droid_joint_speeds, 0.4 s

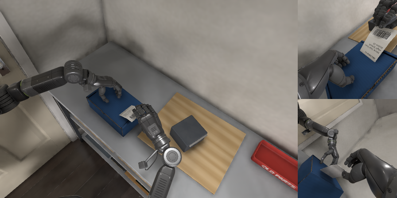R joints 52 20 -30 67 128 -55 -91, 620 -31 159, 36 82 -46, 0 49 87, 22, tips 15 29 124, 21 66 125, 4 66 126, -12 66 121, -27 68 109. L joints 70 35 -54 81 65 -63 21, 634 140 101, -1 -25 -97, -94 34 -8, 42, tips 15 -19 124, 21 -75 125, 4 -76 125, -13 -77 122, -28 -77 110. Torso joints 237. Base. Camera 311 -314 856, 46 35 -81, 65 -76 4

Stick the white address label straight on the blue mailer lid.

[0.05, 0.21, 0.09, 0.05, 0.09, -0.15, 0.12, 0.76, 0.002, -0.004, 0.000, 0.000, 0.000, 0.000, 0.000, 0.000, 0.000, 0.000, 0.000, 0.000, 0.000, 0.000, 0.000, 0.03, -0.16, -0.06, 0.01, -0.14, -0.02, 0.18, 0.56, 0.000, 0.000, 0.000, 0.000, 0.000, 0.000, 0.000, 0.000, 0.000, 0.002, 0.003, -0.001, 0.000, 0.000, 0.000, -0.001, 0.000, 0.000, 0.000]
